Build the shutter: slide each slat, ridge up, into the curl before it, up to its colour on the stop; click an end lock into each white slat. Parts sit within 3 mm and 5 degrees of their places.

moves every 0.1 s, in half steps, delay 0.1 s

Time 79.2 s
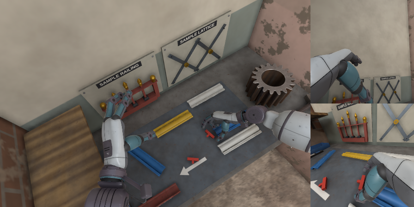C559 R536751346452578459436500577052t521508653i522607654m509554592e657674274 L467627314536554576544562435119t521514652i530370654m506370654e448713198

hold
R498494499501498498500t500503500i500497500m500500501
R492466491506494494500t500503501i500498501
R484440480513488487500t500506501i500495501m500500499
R470446463525480475500t500502500i500498500m500501500
R458476444535472465500t500501500i500500499
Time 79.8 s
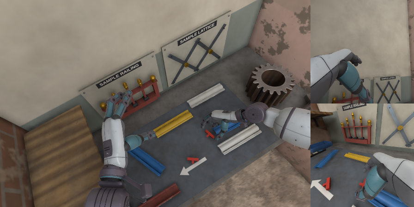C559 R534743343459583462431500573045t521513653i522603655m509554592e659669276 L467626314536554576544562435119t521514652i530370654m506370654e448713198

R450494435542466463500t500505500i500496500m500500498
R449496437546464465500t500501500i500499500m500500501
R452496435549466466500t500504500i500495500m500500499
R453498434552466471500t500499500i500501500m500500501
R455498432553466473500
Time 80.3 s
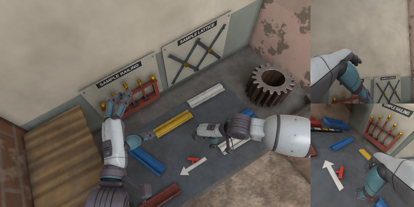C559 R523742328496600493413500550040t521516653i522599655m509555592e655664283 L467627314536554576544562435119t521514652i530370654m506370654e448713198

R455500432554466476500t500498500
R457502433555466480500
R460506436554466484500e471536492
R465508442550470489500e477536488
R470512450543476491500
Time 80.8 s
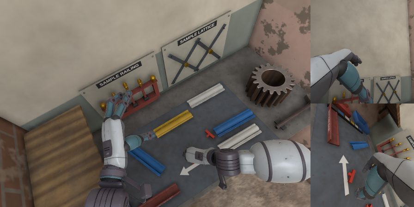C559 R513742313509591541402500521043t521515653i522601655m509554593e647672282 L467627314536554576544562435119t521514652i530370654m506370654e448713198

R480530464531484496500
R489540482518490497500
R496534492
R498512499502498501500
R500502500
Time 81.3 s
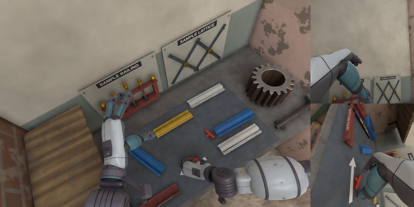C559 R509748307506581558401500510043t521515653i522601655m509554593e644680277 L467627314536554576544562435119t521514652i530370654m506370654e448713198

hold
hold
hold
R502510507500502500500
R503518511500504500500
R503520509
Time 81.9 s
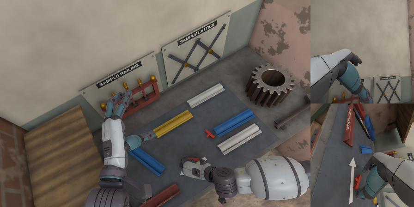C559 R509749308506581558401500511043t521515653i522601655m509554593e644681277 L467627314536554576544562435119t521514652i530370654m506370654e448713198

R501514509500502500500t500502500i500498500
R502512507t500505500i500495500
R500512506t500505500
Rt500505500i500495500
Rt500504500i500496500
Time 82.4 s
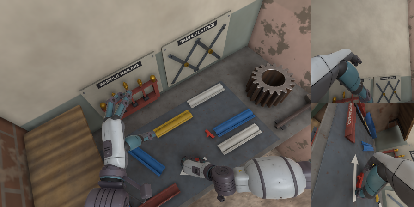C559 R510753310507581558401500512037t521518653i522597655m509554593e643682276 L467627314536554576544562435119t521514652i530370654m506370654e448713198

R500502500
Rt501502500
Rt501505499i500494499m500500497
Ri501493499m500499496
R500498500t501507499i501493499m500500496
R501478503m500500496
R503458509500504500500m500500496e503482516
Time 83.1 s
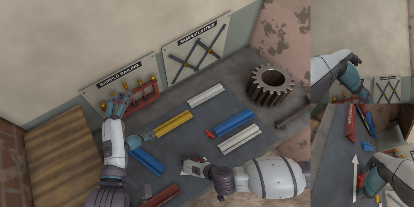C559 R510753310507581558401500512034t521520653i522594654m509554589e643682276 L467627314536554576544562435119t521514652i530370654m506370654e448713198

R514458547500522500500m500500496e495486515
R526476587500540500500e484500509
R535490615500554500500m500500496e471512505
R537498628501560498500e460516508
R540498633501562498500e450516511
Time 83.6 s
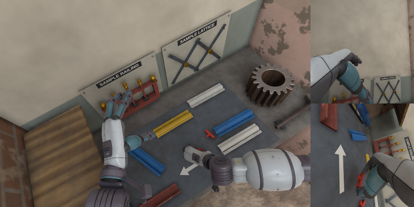C559 R515746325521581554407500536034t521520653i522594654m509554583e641681279 L467627314536554576544562435119t521514652i530370654m506370654e448713198

R542498634503562499500m500501498e442514514
R541500630502562501500e437510517
R537502622502558501500e434508520
R530514599503546499500
R523532569501532498500
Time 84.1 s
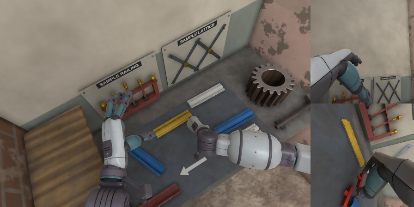C559 R527746358546582536438500579034t521520653i522594654m509555580e627683283 L467626314536554576544562435119t521514652i530370654m506370654e448713198

R511536537503516499500
R504530514t501505500i501495500
R500520500t500502500i500498500
Rt500499500i500501500
hold
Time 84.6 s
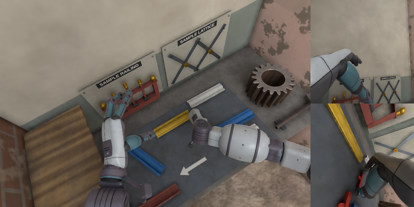C559 R530753366551581529451500587035t521520653i522594655m509555580e619686283 L467627314536554576544562435119t521514652i530370654m506370654e448713198

Rt500499500i500501500
Rt500499500i500501500
Rt500497500i500503500
Rt500493500i500507500m500499504
Rt500491500i500509500m500500507
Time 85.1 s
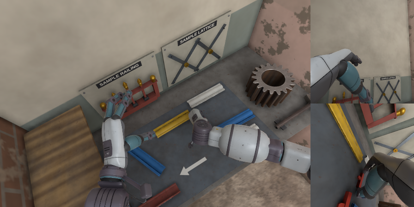C559 R530753367551581529451500587038t521518653i521597655m509555580e619686283 L467627314536554576544562435119t521514652i530370654m506370654e448713198

Ri500507500m500499509
Rt501497500m500500507
Rm500500506
hold
R500498500
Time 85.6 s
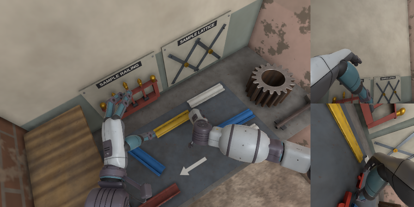C559 R530753367551581529451500587051t522509653i521606655m509554591e619686283 L467627314536554576544562435119t521514652i530370654m506370654e448713198

R500494500
R500478500
R500464500
R500460500
R500468500e505486510
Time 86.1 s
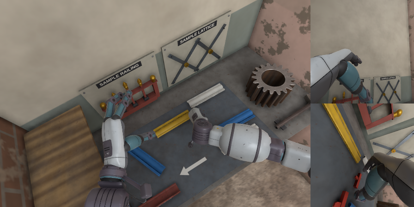C559 R530749367551581529451499587051t522509653i521606655m509554592e620685284 L467627314536554576544562435119t521514652i530370654m506370654e448713198

R500482500
R500492500
hold
hold
hold
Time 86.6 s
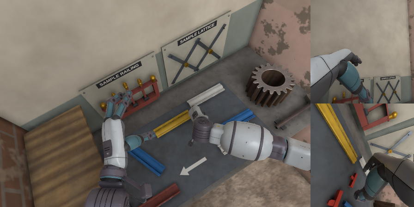C559 R530745366551581529451500587051t522509653i521606655m509554592e621684285 L467627314536554576544562435119t521514652i530370654m506370654e448713198

hold
Ri500502500
Rt500495501i500507501
Rt500487501i500515500
Rt500481499i500518498
Rt500483498i500514498
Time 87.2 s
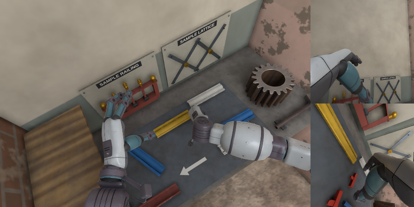C559 R530745367551581529451500587062t522503654i521615655m509554592e621683285 L467627314536554576544562435119t521514652i530370654m506370654e448713198

Ri500508498
Rt500496499
hold
hold
R473488485494512511500t500508501i500490502
R444478466488524523500t500511501i500487502
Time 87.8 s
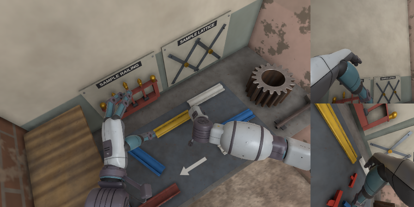C559 R530745367551581529451500587085t521486652i521629653m509554592e621683285 L467627314536554576544562435119t521514652i530370654m506370654e448713198

R416480449484534535500t500512501i500486501
R406492439484540541500t500511500i500489500e432540475
R400498433487542546500t500511500i500490500e431546466
R400496433490544547500t500511500i500490497e434548457
R401500429494544549500t500507500i500494499e436554447
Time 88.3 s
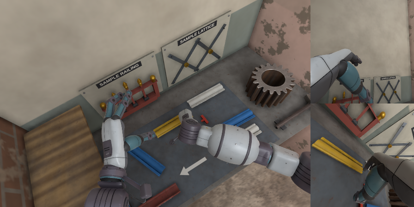C559 R509742353528596507478499598057t522504653i521609654m509554592e607692280 L467627314536554576544562435119t521514652i530370654m506370654e448713198

R401500429499544548500t500505499i500496496e439556437
R402502427503542547500t500504496e439556429
R400500427508542547500t500503499i500497499e437554422
R400502427511542548500t500505501i501495499m500500497e436552415
R399504424514544547500t500499501i500501500m500500501e432550408
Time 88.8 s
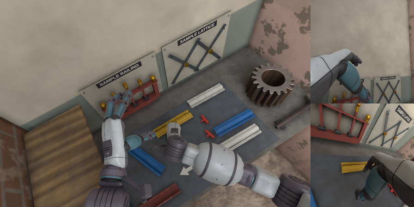C559 R481742335486599503518499598043t522514651i521601650m509554592e590706263 L467627314536554576544562435119t521514652i530370654m506370654e448713198

R400506422519542544500t500501501i500501500m500500501e428544406
R401506425520540540500t500503501i500498500m500500499e426534406
R413516433521536537500t500505500i501495499m500499496e434520425
R428526444520530530500e451504465
R455544464513518517500i500498500m500500496e478494503
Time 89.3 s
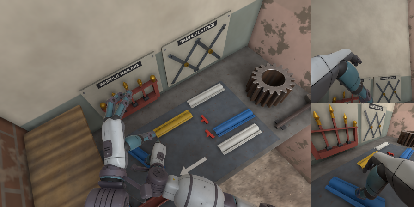C559 R455742317455585528552499585037t522518653i522597650m509554590e572716241 L467626314536554576544562435119t521514652i530370654m506370654e448713198

R479548487506508508500t500494499i499506501m500501504e494490523
R496532501t501495497e502492520
R500514500499500502500t503496497e503496509
Rt500499498
Rt501499499
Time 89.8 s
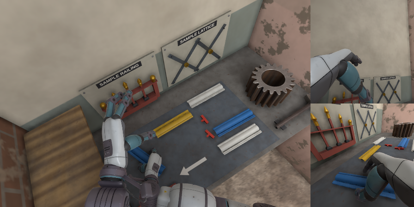C559 R448751313451579538560499580042t523515650i521601650m509554593e569714243 L467627315536554576544562435119t521514652i530370654m506370654e448713198

Rt500500499
R500506500t497501500
R499514497t497501500
R499518496t498500500
R499518497t500501497i500499497
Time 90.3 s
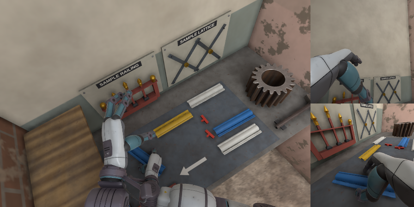C559 R448752312451579538560499580042t522515649i521601650m509554593e569714243 L467627314536554576544562435119t521514652i530370654m506370654e448713198

R497516501t502505490i502495491e497496509
R494514504t503508485i503492486e496492520
R496514507t502510488i503491489e496490524
R494518504t501510494i502491494e496490520
R497512503t500506500i500501500e496492513
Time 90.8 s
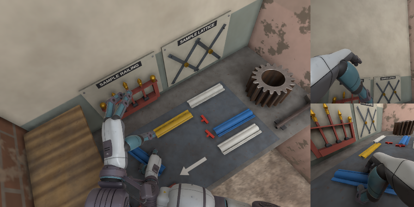C559 R447756313451579538560499580030t524523635i524593637m509554593e569713245 L467627314536554576544562435119t521514652i530370654m506370654e448713198

R497510503t499500502i500498500m500499500e496498505
R497508503t499502501i500495499m500499497
R499504502t500504500i501494499m500500496
R497502501m500500496
R500498500t501506498i501495498m500500496
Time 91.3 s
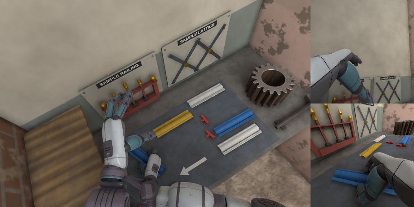C559 R447756313451579537560499580029t524523637i524592636m509554589e569712247 L467627314536554576544562435119t521514652i530370654m506370654e448713198

R500496500t500506498m500500496
R500494500m500500496
R499492502
R500492500m500500496
hold
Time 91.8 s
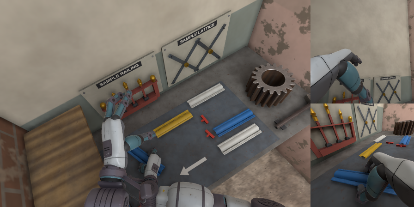C559 R447756313451579538560499580030t523523636i525592636m509554583e568712247 L467626314536554576544562435119t521514652i530370654m506370654e448713198

hold
R501498498m500501498
hold
R500494500
R500478500
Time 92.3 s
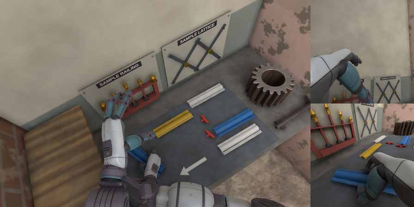C559 R447755313451579538560499580030t523524636i524592636m509555579e569712247 L467627314536554576544562435119t521514652i530370654m506370654e448713198

R504456499
R526438498500488500500e542498525
R552436496501474498500e589502530
R592460495501456498500e645520500
R621486492500442500500e683530458
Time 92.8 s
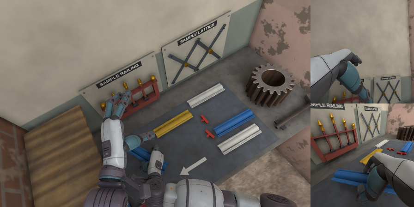C559 R453742313448579532550498587030t523523636i524592636m509556579e577712250 L467627314537554576544562435119t521514652i530370654m506370654e448713198

R640500490500436500500e699526436
R638494491501434503500e690504441
R636498491501432503500e683482456
R633500492501432503500e674460478
R625496493501438503500e656444500
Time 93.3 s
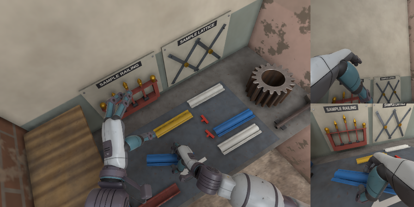C559 R487742308439580498495498600030t523523636i524592636m509556579e623715239 L467626314537554576544562435119t521514652i530370654m506370654e448713198

R616498494501442503500t502506498i500495499e638432517
R597512494501450503500e614426532
R577536496499460502500e588426544
R549554499497476501500e553448537
R525558502497490501500
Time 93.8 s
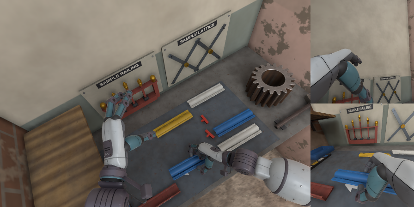C559 R512747305445580474453497588030t524524636i524593636m509556579e655699243 L467626314536554576544562435119t521514652i530370654m506370654e448713198

R506548500
R500536500
R500522500
hold
hold
